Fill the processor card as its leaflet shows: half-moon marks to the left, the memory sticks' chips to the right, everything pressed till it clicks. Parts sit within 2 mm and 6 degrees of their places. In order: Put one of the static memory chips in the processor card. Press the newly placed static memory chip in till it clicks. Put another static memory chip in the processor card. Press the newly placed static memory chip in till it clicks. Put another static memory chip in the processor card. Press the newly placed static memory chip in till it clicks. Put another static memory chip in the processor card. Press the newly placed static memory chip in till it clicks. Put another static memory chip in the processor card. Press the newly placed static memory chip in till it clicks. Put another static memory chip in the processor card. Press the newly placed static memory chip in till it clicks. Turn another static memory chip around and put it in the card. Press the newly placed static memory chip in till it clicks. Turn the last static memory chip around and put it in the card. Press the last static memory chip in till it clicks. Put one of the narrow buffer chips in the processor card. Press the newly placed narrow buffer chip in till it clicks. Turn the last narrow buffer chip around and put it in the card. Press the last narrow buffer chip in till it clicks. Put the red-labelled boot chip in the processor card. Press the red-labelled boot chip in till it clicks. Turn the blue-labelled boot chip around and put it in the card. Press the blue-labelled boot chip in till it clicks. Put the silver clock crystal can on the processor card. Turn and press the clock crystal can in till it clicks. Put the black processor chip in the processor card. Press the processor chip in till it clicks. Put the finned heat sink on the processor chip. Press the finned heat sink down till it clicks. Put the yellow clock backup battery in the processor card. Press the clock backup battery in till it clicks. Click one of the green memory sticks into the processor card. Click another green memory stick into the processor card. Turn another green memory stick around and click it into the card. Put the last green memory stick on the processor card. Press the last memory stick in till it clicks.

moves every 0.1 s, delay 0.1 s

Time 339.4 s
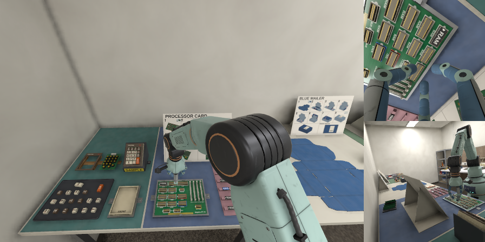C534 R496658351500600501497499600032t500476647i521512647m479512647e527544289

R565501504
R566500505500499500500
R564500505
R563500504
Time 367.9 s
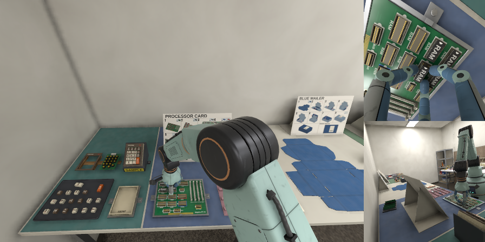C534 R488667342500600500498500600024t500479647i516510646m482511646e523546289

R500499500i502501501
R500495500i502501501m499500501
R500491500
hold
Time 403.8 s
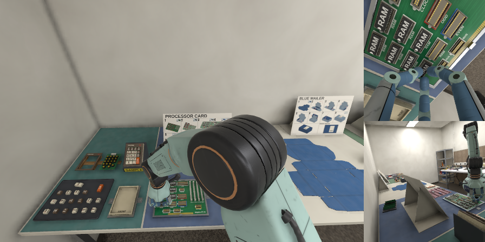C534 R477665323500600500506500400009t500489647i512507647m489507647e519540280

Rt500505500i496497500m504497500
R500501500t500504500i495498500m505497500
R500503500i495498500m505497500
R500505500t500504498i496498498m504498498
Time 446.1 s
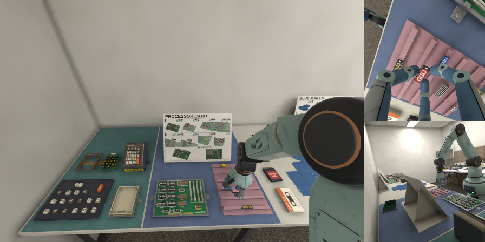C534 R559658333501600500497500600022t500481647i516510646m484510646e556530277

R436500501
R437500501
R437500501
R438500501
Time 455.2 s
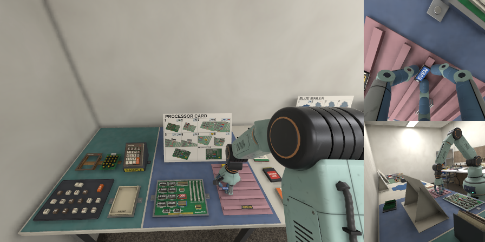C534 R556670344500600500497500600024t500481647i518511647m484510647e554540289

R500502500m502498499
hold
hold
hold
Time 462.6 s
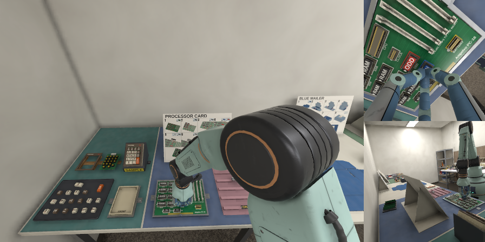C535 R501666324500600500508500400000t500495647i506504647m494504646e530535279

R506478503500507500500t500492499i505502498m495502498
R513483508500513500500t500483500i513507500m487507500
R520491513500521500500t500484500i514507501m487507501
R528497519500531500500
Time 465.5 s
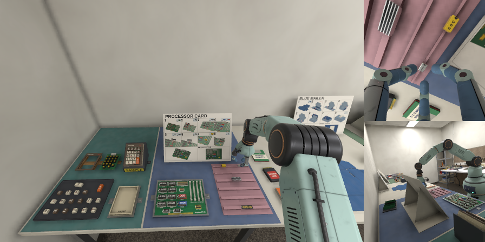C534 R586662378500600500497500600031t500477646i521511647m480511646e568559304

R500513500500501500500
R500512500501501500500
R500510500
R500507500
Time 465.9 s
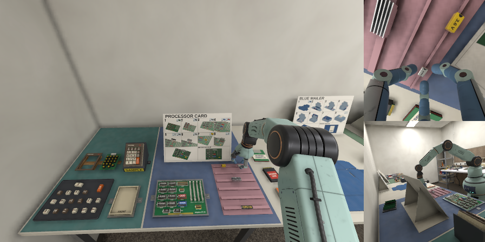C535 R586667378500600500499500600031t500477646i521511647m480511646e568561305

hold
R500501500
Rt500505500i495498500m504498500
hold
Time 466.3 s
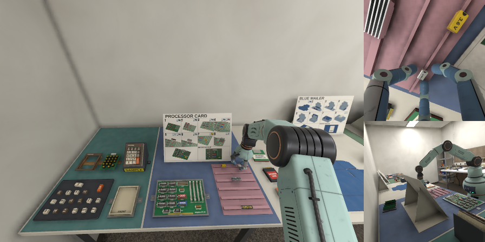C534 R586669378500600500499500600031t500477646i521511647m480511646e569562305

Rt500505500i495497500m504498500
Rt500505500i495497500m504498500
Rt500504500m504498500
Rt500501499i497498498m502499499
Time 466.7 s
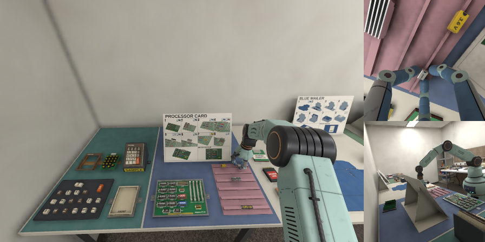C534 R586669378500600500499500600019t500483647i515509647m484509647e569562305

Ri498499498
hold
Ri500499500
Rt500502500m500499500
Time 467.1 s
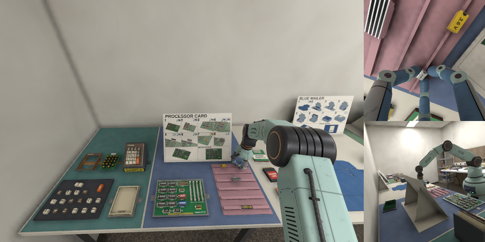C534 R586669378500600500499500600017t500483646i513508646m486509646e569562305

hold
R500499500
R500495500
R500490500
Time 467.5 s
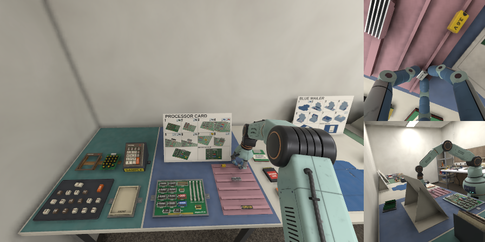C534 R586669378500600500499500600017t500483647i514508646m486509646e569562305

R497484499t500502499i498499499
R493480497m502499499
R485481494
R477483491499499500500
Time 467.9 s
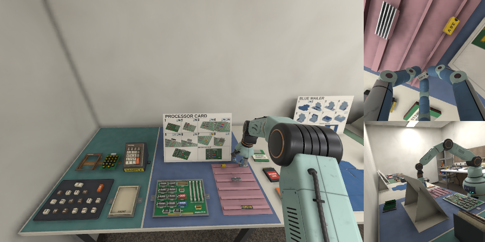C534 R585663377500600501499499600015t500485646i513507646m486508646e567558303

R467490486m501499500
R457497482500498500500
R449500478500498500500
R443500476500498500500
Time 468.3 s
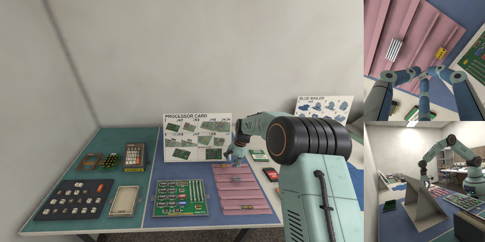C534 R571658371500600500497500600015t500485646i513507646m486508646e560550298

R441500476499498500500
R442500476499498500500
R440500475500498501500
R442499475500497501500
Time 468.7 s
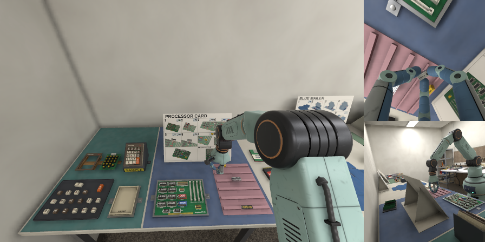C534 R545658361501600500494500600015t500485646i513507646m486508646e549543292

R442499475
R442500477499498500500
R446501478499498500500
R452501480500498501500
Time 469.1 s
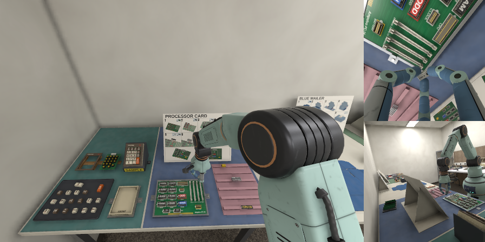C534 R519658350501600501490500600015t500485646i513507646m486508646e539539287

R463504484500498501500
R474508489
R483511494
R490511496
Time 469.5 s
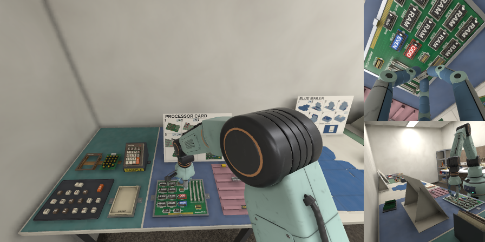C534 R502660343500600500488500599015t500485646i513507646m486508646e531539285

R496508498
R499505500
hold
hold
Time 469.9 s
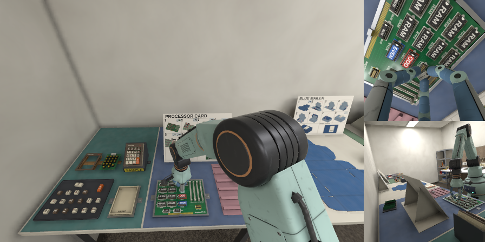C534 R499664342500600500488500599015t500485646i513507646m486508646e529541287

hold
R500502500
R500505500
R501506500
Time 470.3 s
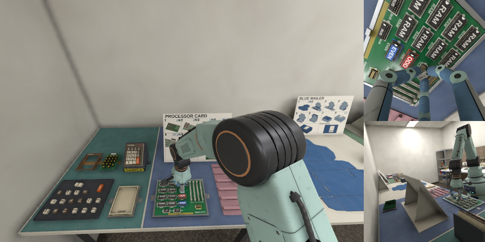C534 R499664342500600500488500599015t500485646i513507646m486508646e529541287

R501506500
R500505500
R500504500
Rm500499500
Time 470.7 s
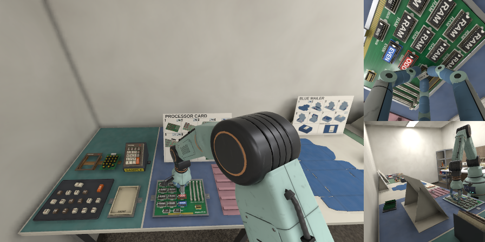C534 R500667342500600500488500599015t500485646i513507646m486508646e529543288

Rt500499500i501501500m499501500
Rt500496500i503502500m497502500
Rt500496500i504502500m496502500
Ri504502500
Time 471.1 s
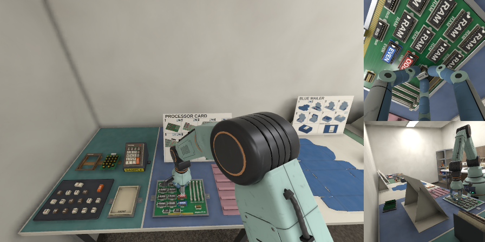C534 R500667342500600500488500599019t500482646i514508646m484509646e529543288

Rt500498500m498501500
Ri502502500
R500499500t500499501i501501501
R500494500t500499501i501501501
R500490500
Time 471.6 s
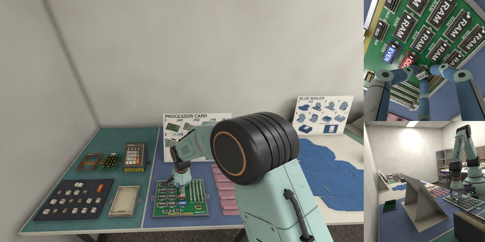C534 R500667342500600500488500599025t500479646i518510646m482510646e529543288

R500492500
hold
hold
hold
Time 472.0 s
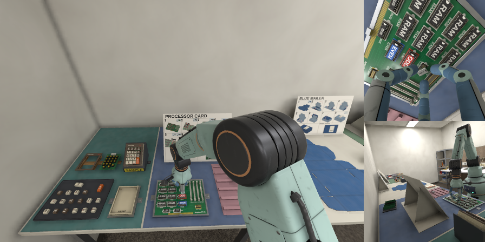C534 R500664342500600500488500599026t500479647i519511647m482510646e529541287

R500499499500507500500t500506500i491495500m509495500
R501498499500515500500
R502499500500523500500t500506500i495497500m504498500
R502500500500528500500t500506500i496498500m503498500
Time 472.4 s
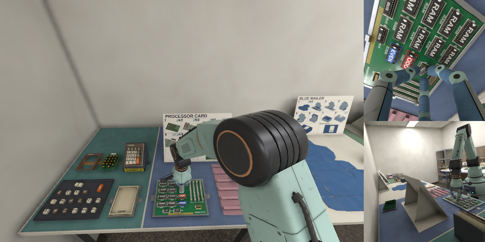C534 R500664342500600500503500600013t500484647i512507647m488506647e529541286

R502500500500527499500t500504498i496497498m504498498
R502500500500522499500t500505500i495497500m504498500
R501500500500512500500t500505500i495497500m504498500
hold
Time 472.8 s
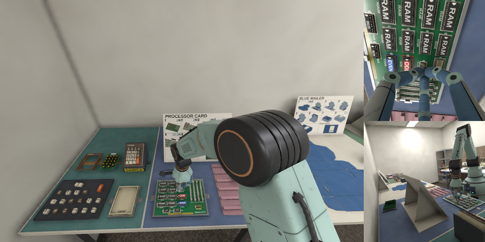C534 R501664342500600500538500592003t500490646i508504647m492505646e530541286

Rt500505500i496498500m504498500
Rt500503499i496498498m503498499
R500501500t500505497i493496496m506497497
R500503500t500505497m506496497
R500503500
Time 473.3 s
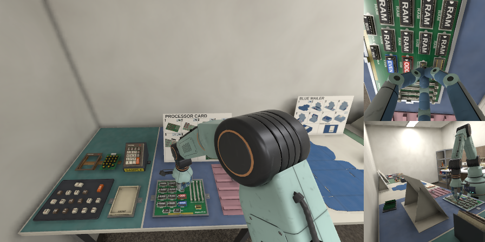C534 R501664342500600500539500592000t500492647i506504648m493504647e530541286

R500503500500499500500
R500502499500495500500
R499502499500490500500
R499502499499486500500
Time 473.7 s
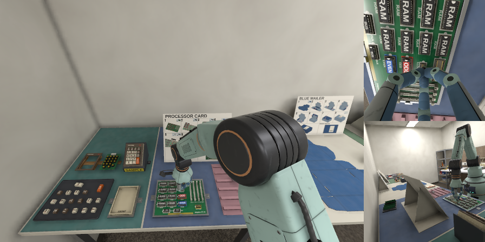C534 R501664342500600501536499593000t500492647i506504647m493503647e530541287

R499502499499483500500
R499502499500482500500m505497497
R499502499500482500500
R499502499500484500500
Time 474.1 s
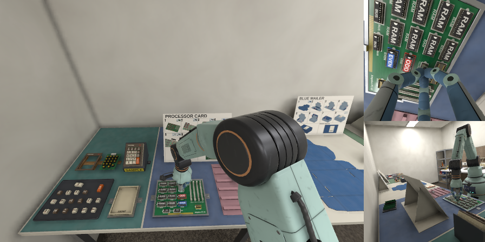C534 R500664342500600500514500599000t500492647i506504647m493503647e529541287

R499502499500487500500t500504498
R499502499500492500500t500506497i492495496m507496496
Rt500510495i487492492m513493492
R499500500499499500500t500513493i484490490m516492490
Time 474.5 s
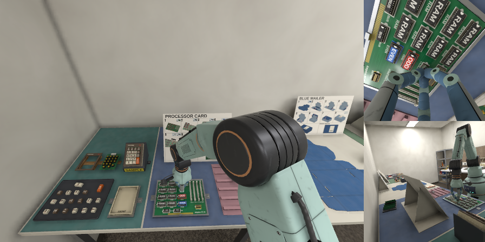C534 R500665341500600501495499600000t500493647i505504647m493503647e529541287

R500499500i485491490m515492490
R500499500t500506496i492494494m509496494
Rt500494499i504502498m497502498
Rt500486500i512507499m489507500
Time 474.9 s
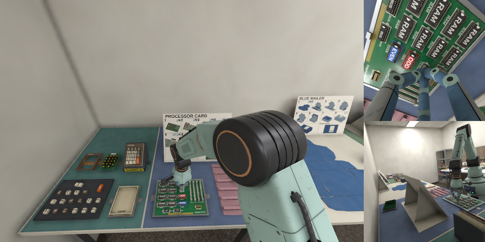C534 R500664341500600500495500600000t500493647i505504647m493503647e529541287

Rt500487500i513507500m489507500
Rm491506501
Rt500497500
hold
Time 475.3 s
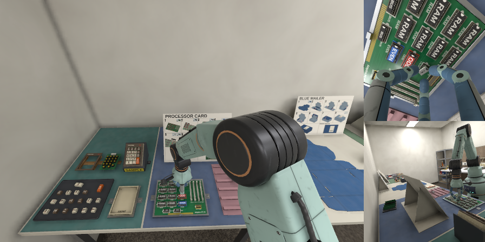C534 R500664341500600500495500600023t500480646i517510646m483509646e529541287

hold
hold
R500500500500506500500t500502499i497499499m502499499
R500500500500512500500t500505498i493496497m507496497
R501500500500517500500t500501499i498499499m502499499
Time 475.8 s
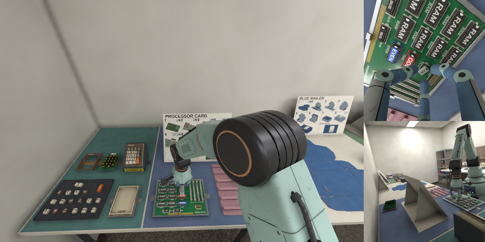C534 R500664341500600500498500600026t500479646i518511646m482511646e529541287

R501500501500521500500t500504499i495497498m505497498
R501500501500520500500t500507498i491495496m509495496
R500500500500516500500t500508497i490494495m510494495
R500500500500509500500t500495502i506503503m494503503
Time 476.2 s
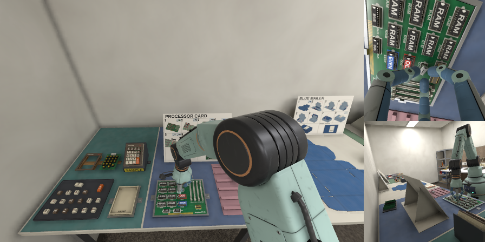C534 R500664342500600500526500597012t500485644i512507643m488507643e530541287

hold
hold
hold
R500502500
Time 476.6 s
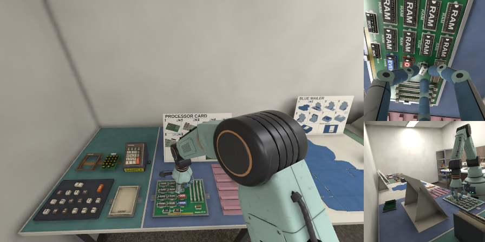C534 R500664342500600500534500594021t500481646i516509646m484509646e530541287

R500505500
R500506500
R501506500
R501505500501500499500
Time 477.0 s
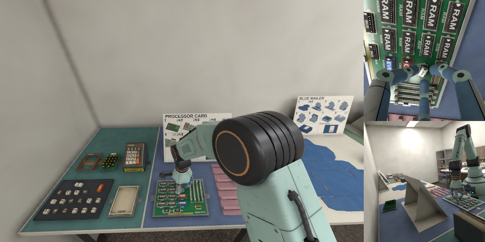C534 R500666342500600500534500594024t500480646i517510646m483510646e529542288

R500503500
R499502500500500500500
hold
R500500500
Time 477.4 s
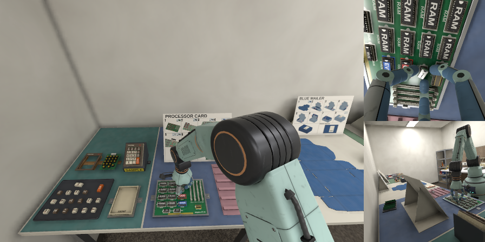C534 R500667342500600500534500594024t500480646i517510646m483510646e529543288

Rt500504500i496498500m504498500
hold
Rt500504500i496498500
Rt500500499i499500499m501499499
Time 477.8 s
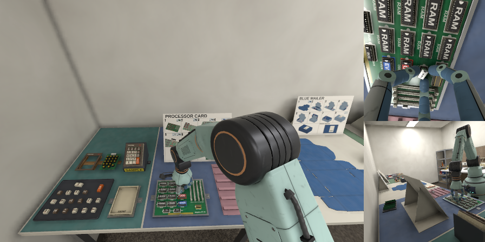C534 R500667342500600500534500594018t500483646i515508647m485509647e529543288

Ri498499499m501499499
hold
Rt500501500i499499500
hold
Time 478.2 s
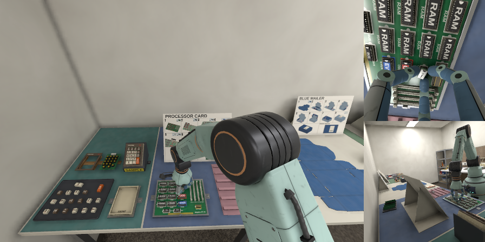C534 R500667342500600500534500594018t500482646i514508646m486508646e529543288

Ri500499500
hold
R500499500
R500498500i499500499m501499500
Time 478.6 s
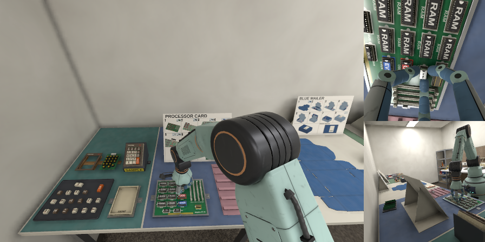C534 R500667342500600500534500594017t500483646i514507646m485508646e529543288

R500498500500496500500
R500499501500492500500
R500500501500488500500
R500500501500485500500
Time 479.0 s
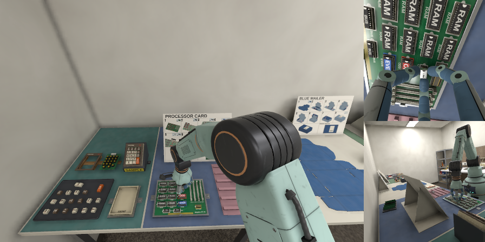C534 R500667342500600500526500597016t500483646i513508646m486508646e529543288

R500500501500485500500
R500500501500488500500
R500500500500494500500
R500500500500498500500
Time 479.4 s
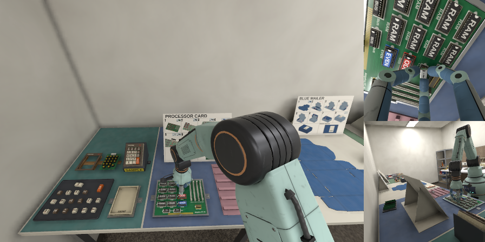C534 R500667342500600500507500600016t500483646i513508646m486508646e529543288

hold
hold
R500500500500505500500
R500500499500510500500
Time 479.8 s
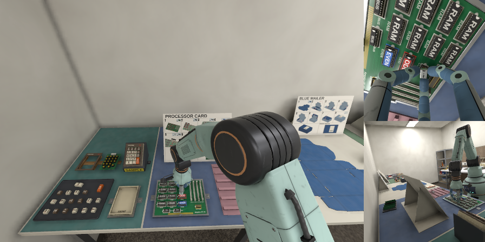C534 R500667342500600500507500600016t500483646i513508646m486508646e529543288

R501500499500515500500
R501500499500519500500
R501500499500518500500
R500500499500514500500
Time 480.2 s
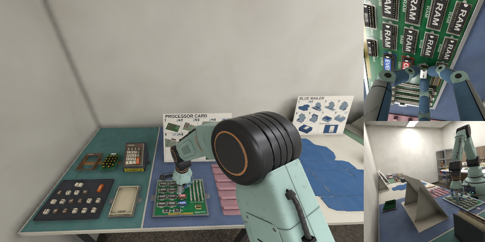C534 R501667342500600500530500595016t500483646i513508646m486508646e529543288

R500500499500508500500
hold
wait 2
R500501500
R500502500
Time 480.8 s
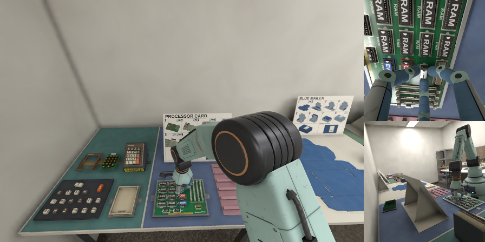C534 R501667341500600500540500592016t500483646i513508646m486508646e529542288

R500502500
Ri501500500m500501500
Rt500498500i503501501m498502500
Rt500497501i504502501m497502501
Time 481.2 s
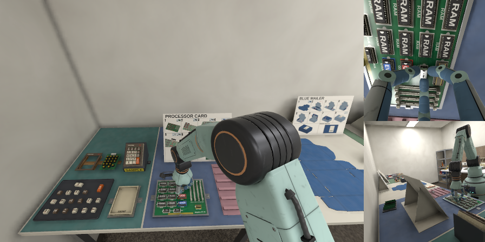C534 R501667341500600500539500592016t500483646i513508646m486508646e529543288

hold
R500498500m498501500
R500495500
R500492500
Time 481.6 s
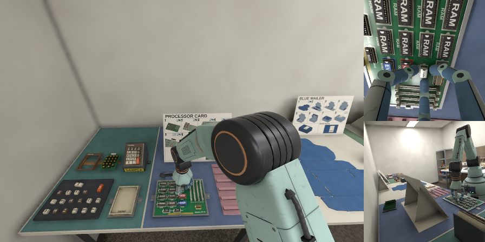C534 R501667341500600500539500592023t500480647i517509647m484510647e529543288

R500492500500499500500t500498500i501501500m498501500
R500494500500493500500
R499497501500486500500i501501500
R499500501500479501500
